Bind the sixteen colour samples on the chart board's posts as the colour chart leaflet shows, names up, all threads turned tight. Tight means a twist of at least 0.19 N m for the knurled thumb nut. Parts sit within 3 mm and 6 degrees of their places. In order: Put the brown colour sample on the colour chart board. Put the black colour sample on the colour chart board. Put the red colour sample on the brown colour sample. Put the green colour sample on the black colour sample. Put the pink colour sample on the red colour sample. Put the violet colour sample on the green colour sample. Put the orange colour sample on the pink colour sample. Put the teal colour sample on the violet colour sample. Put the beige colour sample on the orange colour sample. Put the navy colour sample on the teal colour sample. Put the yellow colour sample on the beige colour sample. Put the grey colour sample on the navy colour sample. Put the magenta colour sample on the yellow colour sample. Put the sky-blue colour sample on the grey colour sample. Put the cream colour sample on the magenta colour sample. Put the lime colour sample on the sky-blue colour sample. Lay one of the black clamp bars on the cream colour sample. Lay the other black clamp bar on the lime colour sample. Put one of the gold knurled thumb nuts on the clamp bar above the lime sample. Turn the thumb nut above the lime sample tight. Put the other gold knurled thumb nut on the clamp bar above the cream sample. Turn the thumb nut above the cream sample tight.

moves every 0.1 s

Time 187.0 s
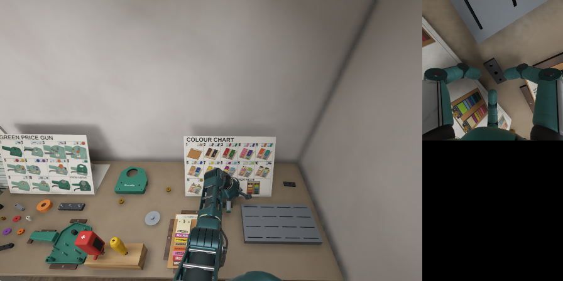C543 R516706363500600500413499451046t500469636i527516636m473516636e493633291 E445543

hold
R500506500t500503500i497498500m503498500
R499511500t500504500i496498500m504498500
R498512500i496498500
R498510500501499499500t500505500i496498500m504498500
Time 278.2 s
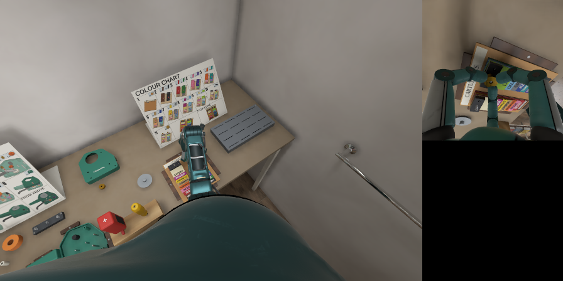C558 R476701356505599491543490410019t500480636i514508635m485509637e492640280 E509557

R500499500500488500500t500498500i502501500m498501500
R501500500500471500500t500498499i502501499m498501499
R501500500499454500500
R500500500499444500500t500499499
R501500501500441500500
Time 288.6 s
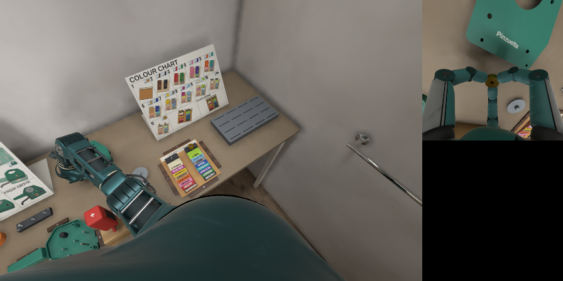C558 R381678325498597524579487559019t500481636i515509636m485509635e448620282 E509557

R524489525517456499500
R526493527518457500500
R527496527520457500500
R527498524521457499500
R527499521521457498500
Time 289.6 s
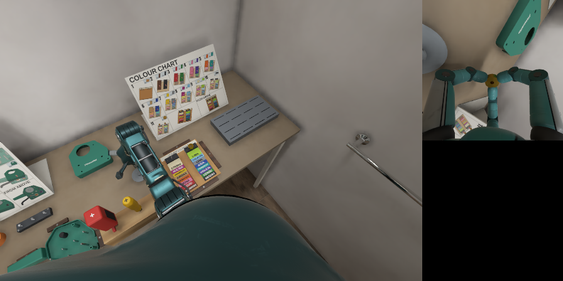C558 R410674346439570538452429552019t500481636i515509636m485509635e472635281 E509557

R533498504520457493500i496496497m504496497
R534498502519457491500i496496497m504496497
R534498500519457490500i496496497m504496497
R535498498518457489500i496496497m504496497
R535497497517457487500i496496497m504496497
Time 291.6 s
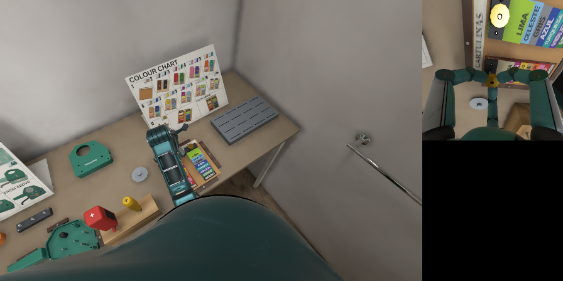C558 R456678342501600496521496402019t500481636i515509635m485509635e486642272 E509557

Ri497496498m503496498
Rt500504498i497496498m503496498
Ri497496498m503496498
Ri497496498m503496498
Ri496496498m503496498
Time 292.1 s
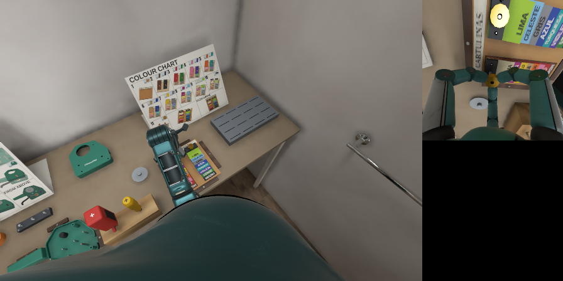C558 R456678343501600496521496402020t500481636i515509636m485509636e486642272 E509557

Ri496495497m503496497
Ri496495497m503496497e501495498
R500501500i497495497m503496497e502491497
Ri497495497m503496498e502488496
Ri497495497m503496498e502487496
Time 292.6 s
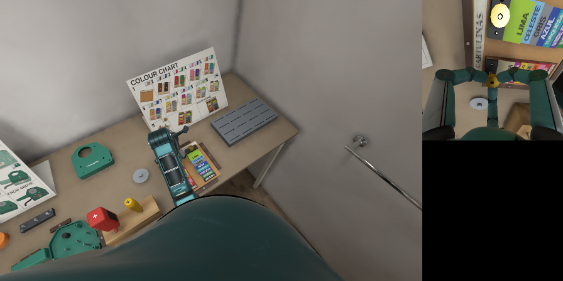C558 R456682343501600496521496402019t500481636i515509636m485509635e486644271 E509557

Ri497495497m503496498e502484496
Ri497495497m503496498e502482495
Ri497495497m503495498e502481496
Ri497495498m503495498e502481496
Ri497495498m503495498e502481497
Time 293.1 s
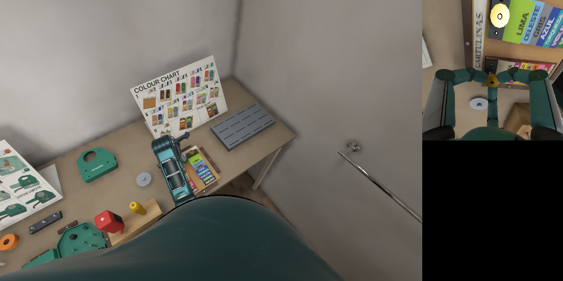C558 R456693343501600496521496402019t500481636i515509636m485509636e487645269 E509557

R500499500i497495497m503495497e501482497
Ri497495497m503495497e501484498
Ri497495497m503495497e501486498
Ri497495497m503495497e501489499
R500499499i497495497m503495498
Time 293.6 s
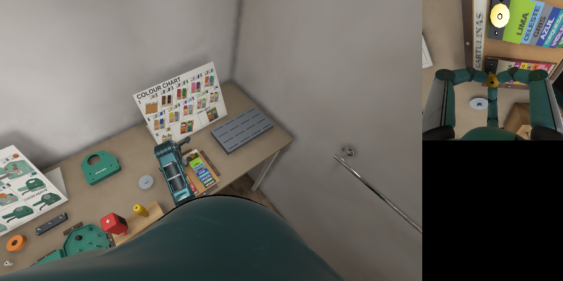C558 R456701343501600496521496402019t500481636i515509636m485509636e487644268 E509557

Ri497495497m503495498e500496500
R500499500i497495498m503495498
Ri497495497m503495497
Ri497495497m503495497
Ri497495497m503495497
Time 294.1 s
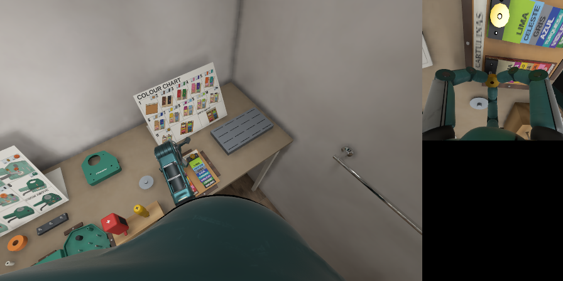C558 R456701342501600496521496402019t500481636i515509635m485509636e487644268 E509557

Ri497495498m503495498
R499500500i497495498m503495498
R498501500500500501500i497495498m503495498
R498504501i497495497m503495497
R499506500i497495497m503495497
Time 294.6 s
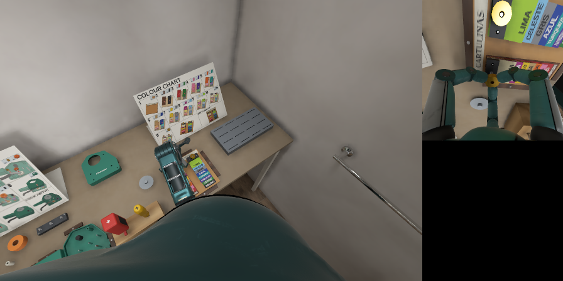C558 R455703343500600496521496402019t500481636i515509636m485509636e487644268 E509557

R499506500i497495497m503495497
R500504500i497495497m503495497
R500503500i497495497m503495497
R500503500i497495497m503495497
R500503500i497495497m503495497
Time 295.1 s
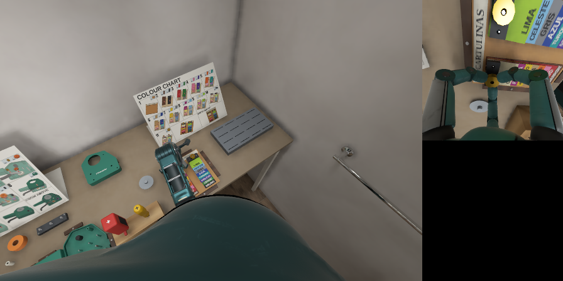C558 R455705343500600496521496402019t500481636i515509636m485509636e487644268 E509557

R500502500i497495498m503495498
R500502500i497495498m503495498
R500502500i497495498m503495498
Ri497495497m503495497
Ri497495497m503495497
Ri497495497m503495497
Ri497495497m503495497
Ri497495497m502495497
R500501500500501500500t500502499i499498499m501498499
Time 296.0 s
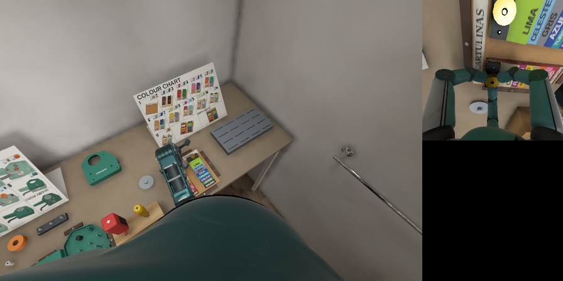C558 R455706343500600496521496402019t500481636i515509636m485509636e487644268 E509557

R500501500500503500500t500501500i499500500m501500500
R500501500500516499500
R500501499499535499500
R499501499499549500500t500501500
R499501500500557500500
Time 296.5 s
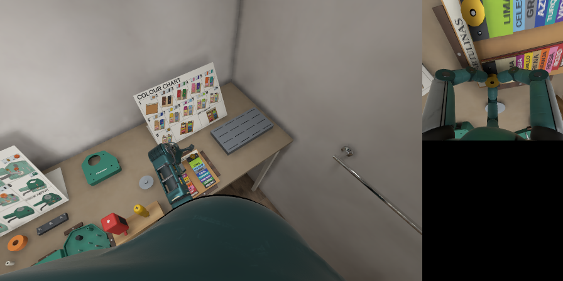C558 R455706343498600495476495403021t500481636i516509636m484509636e484643271 E509557

R499501501500560499500
R500501501499561499500
R500501501499561499500t500502499
R500500501499560499500i498499499m502499499
R500500501499560499500
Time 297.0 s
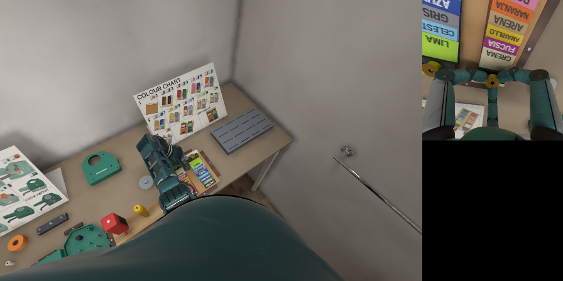C558 R455706343495600499402495479021t500481636i516509636m484509636e474633285 E509557

R500500501499560500500i497498499
R500500501500560500500t500502499m502499499
R500500501499561500500t500503499
R500499501499561500500
R501499501499560500500m503498500
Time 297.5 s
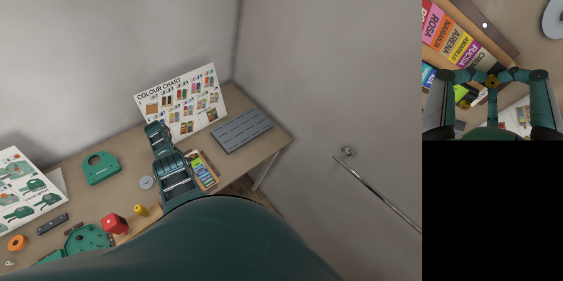C558 R455706344498600503438496578020t500481636i516509636m484509636e471619302 E509557

R501500500500560501500m503498499
R501500500500561501500i496498498
R501500500500560501500t500503498
R500500500500561501500
R500500500500560501500
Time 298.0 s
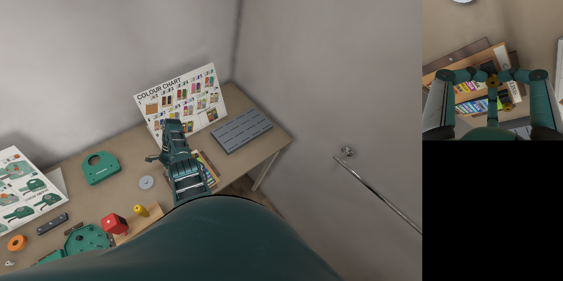C558 R456706343503600503543496590020t500481636i516509637m485509637e481627298 E509557

R500500500500560501500t500503498m503498498
R500500500501560501500i495497497
R500500499501561500500t500504498
R500500499500560500500
R500500499500560500500
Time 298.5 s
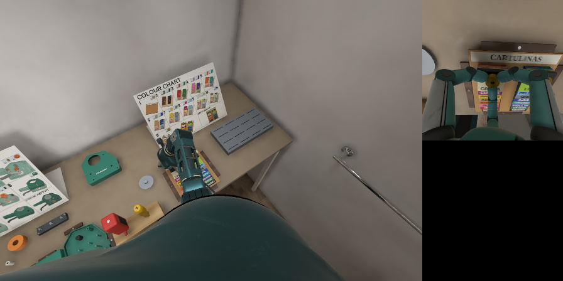C558 R456706343504600499600496501020t500481636i516509636m485509637e489639281 E509557

R500500499501558500500m503498497
R500500499501555500500t500504497i495497496
R499500499501549500500
R499500500501531500500m504498497
Ri494497496
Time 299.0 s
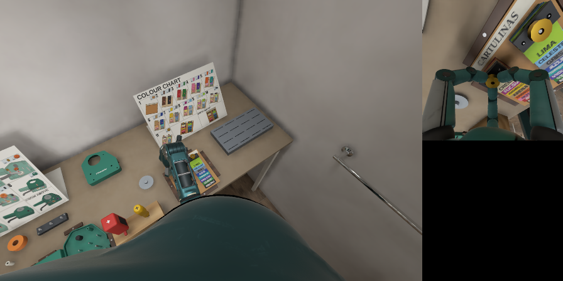C558 R455706343502600496563496423020t500482636i516509636m485509636e489644270 E509557

R500499500
hold
Rt500500498i497498497m501499498
R500499500500498500500t500499498i498499497m500500498
R501499500500494500500t500498498i499499497m499501498
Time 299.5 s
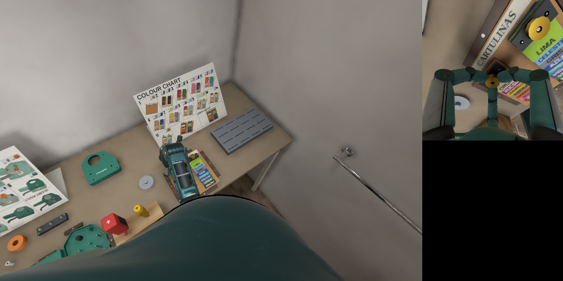C558 R455706343502600497563496422021t500480635i516509636m484509635e489644269 E509557

R501499500500477500500
R501499500500458499500t500498500i500500498m499501499
R501500500500447500500m499501501
R501500501500442500500m498501502
R500500501500440500500i501500500
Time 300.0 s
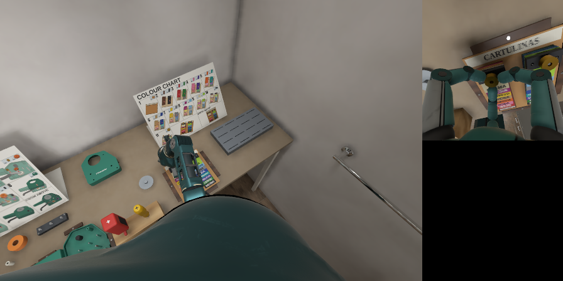C558 R456706343504600500599496486024t500478635i516509633m483510635e489641277 E509557

R500500501499440500500
R500500501499440500500t500500501i502501502
R500500502499440500500i501501502
R500500501500440500500
R499499501500440500500t500500501i501501501m499501500
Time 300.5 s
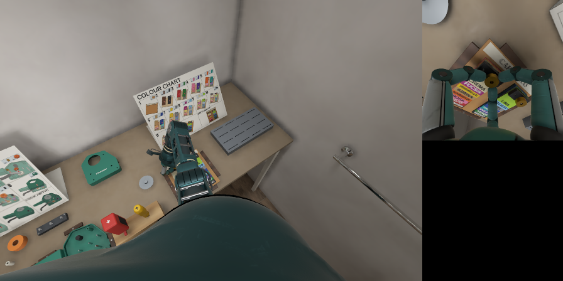C558 R456706343502600504556495583026t500478635i518511635m482511636e483629295 E509557

R499499500499440500500
R499499500499440500500
R499499500500440500500
R499499500501440500500i501500501m500500501
R499500500501440499500
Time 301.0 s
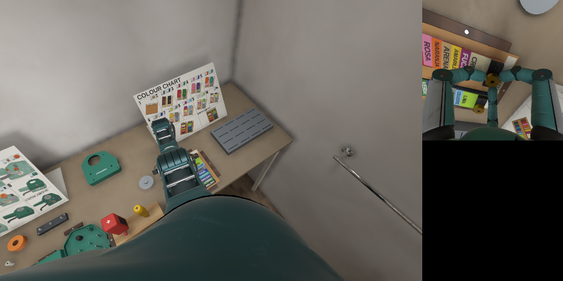C558 R455706343497600503450496587028t500477636i519511636m481511636e473619302 E509557

R499501500501440499500
R498500500501440500500
R499500499501440500500
R499500499501440500500
R500501499501440500500
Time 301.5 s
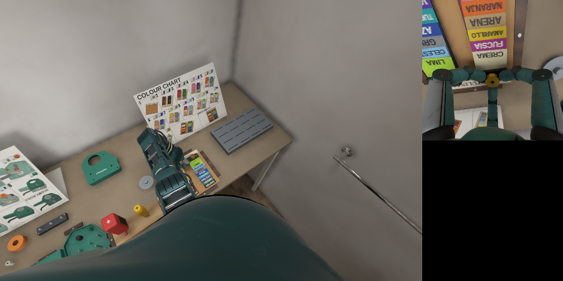C558 R455706343495600499400495494028t500477636i519511636m481511637e473631288 E509557

R500501499501440500500
R500500499501439500500
R500500499501439500500
R501500499501440501500
R501500499501443501500
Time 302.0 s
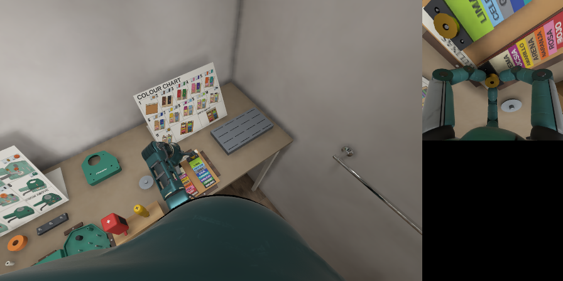C558 R455706343499600495462495408028t500477636i519511636m481511637e482641273 E509557

R501500500501446501500
R501500500501457501500
R500500501501478501500
hold
R500500500500499501500
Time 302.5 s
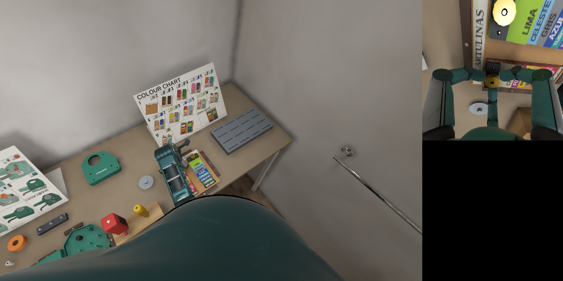C558 R455706343501600496521496402028t500477636i519511636m481511637e487644269 E509557

hold
hold
R500500500500502500500t500504500i496498500m503498500
R500500500500507500500t500504498i494497496m506496496
R500500500499524500500t500502500i498499500m502499500
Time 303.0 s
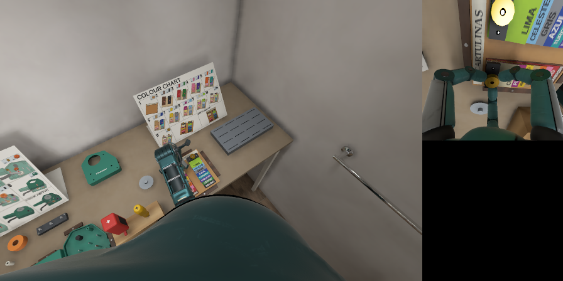C558 R455706343501600496517496402023t500480636i517510636m483510636e487644269 E509557

R499501499499542500500t500502499i496498498m504498498
R499500500500553500500t500506497i493496496m508495495
R500500501500558499500t500510493i488493491m513492490
R499500501500560499500t500509495i489494493m511494493
R499500502500560500500t500507496i491495494m508495494
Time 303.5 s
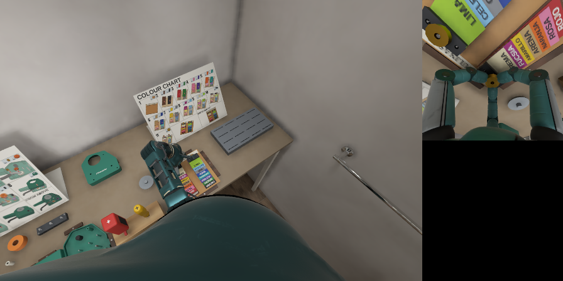C558 R455706343497600497430495429018t500482635i515509635m486508635e479639276 E509557

R499499502500560500500t500505498i493495496m506496496
R499499501500560500500t500504498i494496497m505497497
R499499501499561500500i495496497m504497497
R500500501499561500500t500503498i495497497m504498498
R500500501499560500500i496497498m503498498
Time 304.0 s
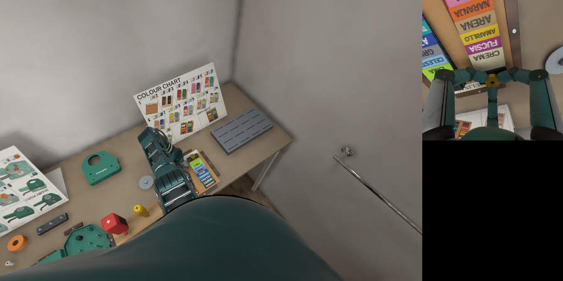C558 R455706343496600502405496532019t500481635i515509635m485509635e471627293 E509557

R500499501499560500500i497497498
R501499501499561501500i497497498m503498498
R501500500500561501500i497497498
R500500500500560501500i496497498
R500500500500560502500
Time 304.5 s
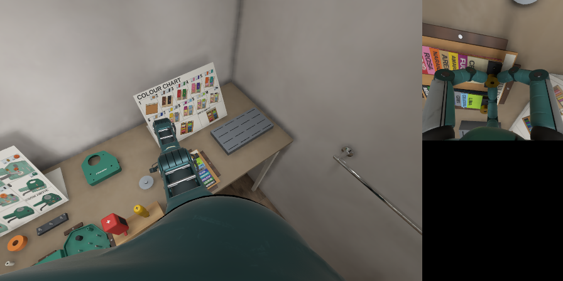C558 R456706343501600504486496599020t500481635i516509635m485509635e475620303 E509557

R500500500500560502500
R501500499500560501500
R500500499500560500500
R500500499500561500500
R500500499500561501500
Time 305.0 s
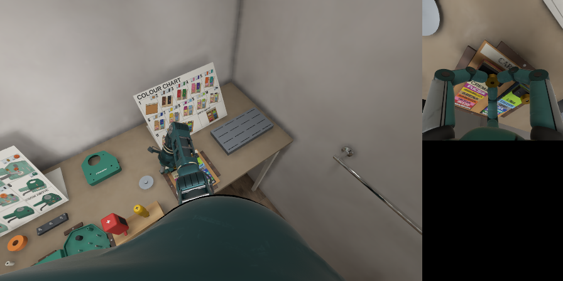C558 R456706343504600502583495556020t500481635i515509635m485509635e486633290 E509557

R500500499500560501500
R500500499500560500500i497497497m503497498
R500500499501560500500i497497497
R500500499501557500500i497497497
R500500499500555500500i496496497
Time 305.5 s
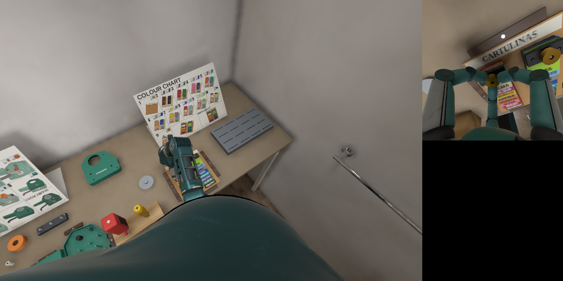C558 R456706343503600497587496451020t500481635i516509635m485509635e490642273 E509557

R499499499500543500500i496496497m504497497
R499499500501522500500i496496497m504497497
Ri497496498m503497498
Rt500502499i498497499m501498499
Ri498497499m501498499
Ri498497498m502498499
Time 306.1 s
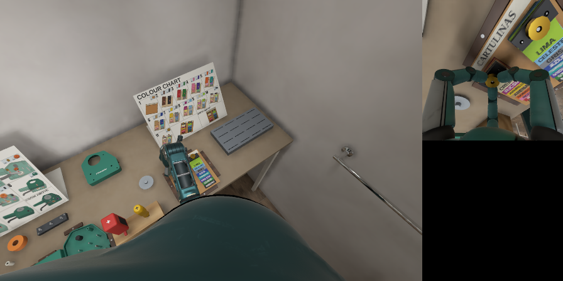C558 R455706343502600497562496422020t500481636i516509636m485509636e489644269 E509557

Ri498497498m502498499
R500499499i498497498m502498499
Ri498497498m501498498
Ri498497498m501498498
Ri498497498
R500499499i498497498m501498499
Ri498497498m501498499
R500499499500499500500t500501500i499499500m501499500
R500499500500495500500t500499500i501500500m499500500
R501499500500478500500i501501500m499501500
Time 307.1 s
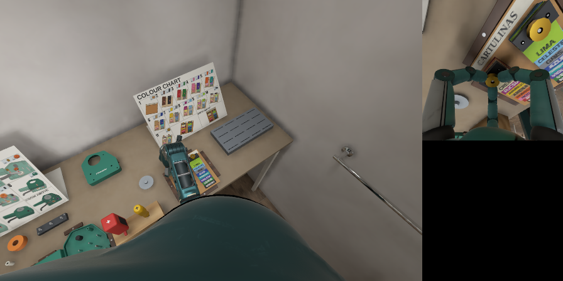C558 R455706342502600497567496426022t500480636i517510636m484509636e489644269 E509557

R501500500500460500500t500498500i502501500m498501500
R501500501500448500500t500498500
R501500501500443500500i501501500
R501500502500440500500
R500500502500439500500m499501500
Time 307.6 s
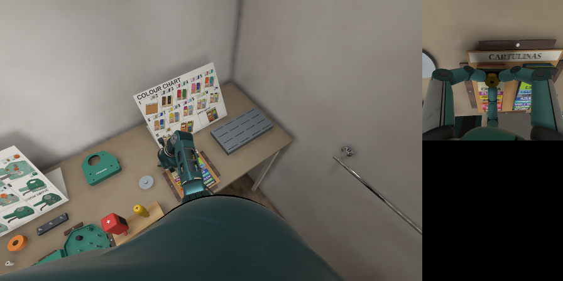C558 R456706343504600501598495517026t500478636i518511636m482510636e489639280 E509557

R500499501499439501500i501500500
R500499501499440500500m498501500
R500500501500440500500
R499500501500440500500
R499499501500440500500
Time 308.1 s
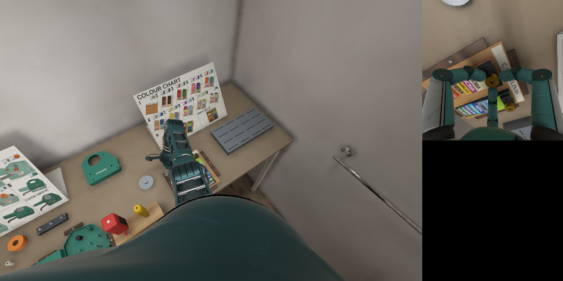C558 R455706343500600504528496596028t500477636i519511636m480511636e481627298 E509557

R499499501500440499500
R499500500500440499500
R499499500500440499500
R499499500500440499500
R499500500501440500500
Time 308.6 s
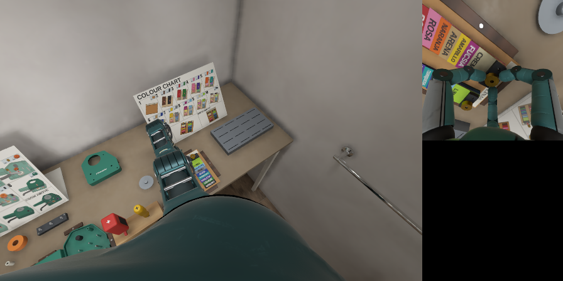C558 R455706343496600502426496567028t500477636i519511636m480511636e471620301 E509557

R499501499501440500500
R500501499501440500500
R499500499501440500500
R500500499501439500500
R500500499501440500500
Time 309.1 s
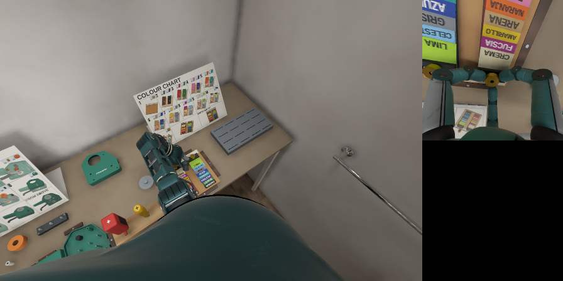C558 R455706343496600497407495464028t500477636i519511636m480511636e474633285 E509557

R500500499501440500500
R500500499501439501500
R501501499501439501500
R501500499502442501500
R501500500501446501500
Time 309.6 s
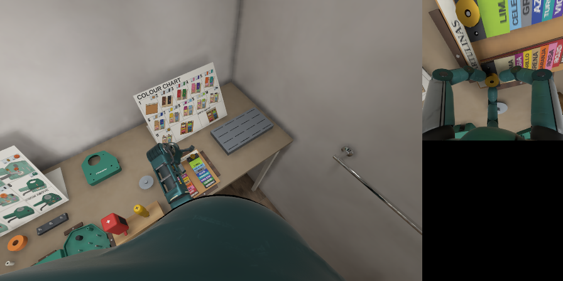C558 R455706342500600495490495401028t500477636i519511636m480511636e484642271 E509557

R501500501501456501500
R500500501501476501500
hold
hold
hold
hold
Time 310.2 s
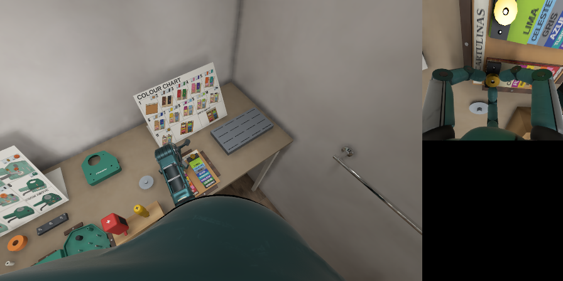C558 R455706343501600496521496402028t500477636i519511636m480511636e487644268 E509557

R500500500500502500500t500504500i497498500m503498500
R500500500500506500500t500503499i497498499m503498499
R500500499500524500500t500508496i489494494m510494494
R500500499499542500500t500499500i500500501m502499500
R499500500500553500500t500504498i495497497m505497498
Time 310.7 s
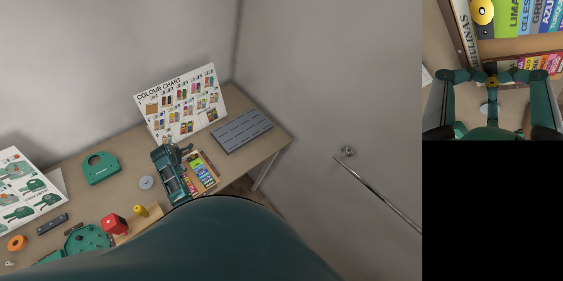C558 R455706342499600495487495401020t500481635i515509635m485509634e485643270 E509557

R499500501500558500500t500509495i490494493m510494494
R499500502500560500500t500511494i487492490m512493491
R499500502500560499500t500509495i489494492m510494493
R499500502500560499500t500507496i491495494m508495495
R500500502499560500500t500505497i493495495m506496496
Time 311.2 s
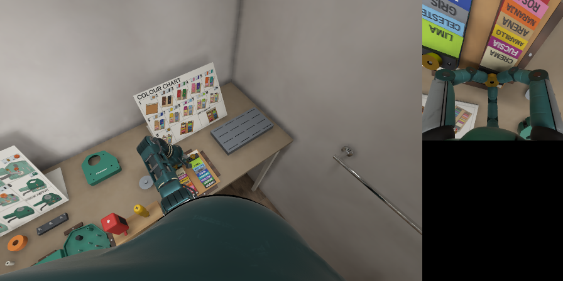C558 R455706343496600499406496466019t500481635i515509635m485509635e475635283 E509557

R500500501499560500500i494496496m505497497
R500500501499560500500t500504497i495496496m504497497
R500500501499561500500t500504498i495497497m504498498
R500500501499561500500
R501500500500560501500
